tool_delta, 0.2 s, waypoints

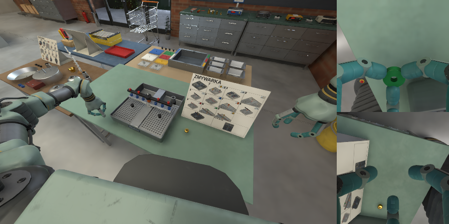R 451 367 226, 0 100 0, -66 0 -75, 48, tips 0 -32 147, 28 16 147, -28 16 147. L -452 605 469, 0 100 0, 19 0 98, 22, tips 0 20 131, 16 -8 131, -17 -9 131. Base. Camera 654, 0 78 63, 100 0 0

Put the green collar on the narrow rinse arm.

R500500500500499500501t500500500i500500500m499499500 L450522453500499500486t500495497i492503495m508505495 B500500500
